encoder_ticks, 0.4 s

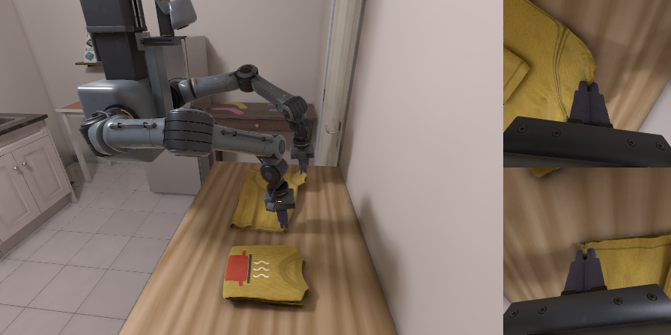R joints 106 28 -122 95 -60 1 66, 554 -177 30, 19 0 -98, -98 0 -19, 4. L joints 104 14 -120 69 -65 16 56, 628 134 64, 12 0 -99, 99 0 12, 4. Torso joints 492. Base. Camera 543 -886 624, -12 87 -47, 99 13 -2
3249,2372,655,3134,1368,2065,2801,4,3227,2210,684,2832,1304,2229,2689,4,492,0,0,2048

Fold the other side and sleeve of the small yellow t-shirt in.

3276,2411,641,3240,1401,1944,2850,5,3287,2294,706,3041,1318,2115,2796,5,492,0,0,2048
